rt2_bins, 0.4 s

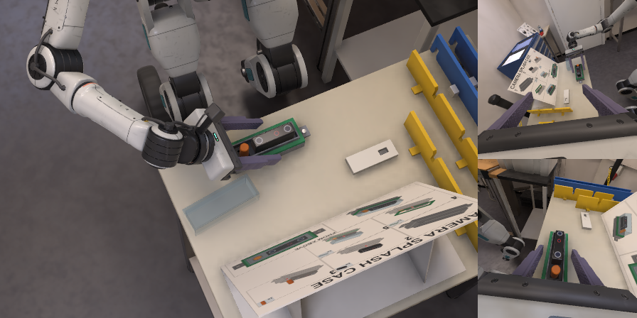R 472 -65 37, -6 76 -64, 100 9 0, 72. L 456 283 316, 39 -75 -54, -92 -25 -32, 128. Base. Camera 985 -316 1359, -35 14 -93, 33 94 1

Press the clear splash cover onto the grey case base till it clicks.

0 130 126 140 128 128 128 111 128 128 128 128 128 128 0 128 128 128
